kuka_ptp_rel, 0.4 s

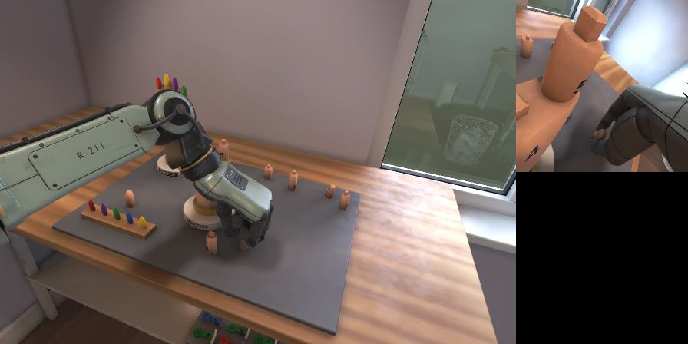R joints 14 6 91 -33 -79 64, 537 -216 799, 0 0 -100, 23 -97 0, 2, tips 19 41 148, 22 71 150, 8 52 78, -14 50 70. Torso joints 715. Base. Camera 143 -391 1206, 79 32 -52, 40 -91 6

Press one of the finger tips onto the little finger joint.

PTP_REL {A1 0.01, A2 0.04, A3 0.86, A4 0.10, A5 -0.76, A6 -0.51}
GRIP(0.0)
SET_middle({middle_x 0.1, middle_y 1.1, middle_z -1.9})
SET_ring({ring_x 0.0, ring_y 0.6, ring_z -1.1})
SET_torso({t1 35.7})
